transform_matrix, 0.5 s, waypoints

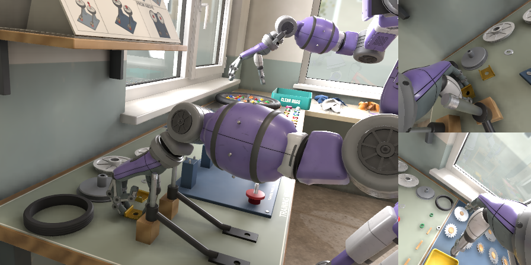R 439 -410 234, 0 0 -100, 100 0 0, 96, tips 15 -12 123, 21 106 124, 4 106 125, -13 107 122. L 508 246 17, 0 0 -100, -99 -10 0, 29, tips 15 -24 124, 24 -67 126, 6 -68 125, -10 -40 63. Base. Camera 231 756 349, 29 -92 -27, -94 -33 10
right matrix: 0.000 1.000 0.000 0.439 1.000 0.000 0.000 -0.410 0.000 0.000 -1.000 0.234; gripper: 0.096; thumb: 0.015 -0.012 0.123; index: 0.021 0.106 0.124; middle: 0.004 0.106 0.125; ring: -0.013 0.107 0.122
left matrix: 0.103 -0.995 -0.002 0.508 -0.995 -0.103 0.000 0.246 0.000 0.002 -1.000 0.017; gripper: 0.029; thumb: 0.015 -0.024 0.124; index: 0.024 -0.067 0.126; middle: 0.006 -0.068 0.125; ring: -0.010 -0.040 0.063
base: 0.000 0.000 0.000

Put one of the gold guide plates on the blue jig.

right matrix: 0.001 1.000 0.000 0.439 1.000 -0.001 0.000 -0.410 0.000 0.000 -1.000 0.234
left matrix: 0.104 -0.995 -0.001 0.508 -0.995 -0.104 0.000 0.246 0.000 0.001 -1.000 0.037; gripper: 0.014; thumb: 0.017 -0.041 0.120; index: 0.023 -0.058 0.123; middle: 0.006 -0.061 0.123; ring: -0.010 -0.041 0.058
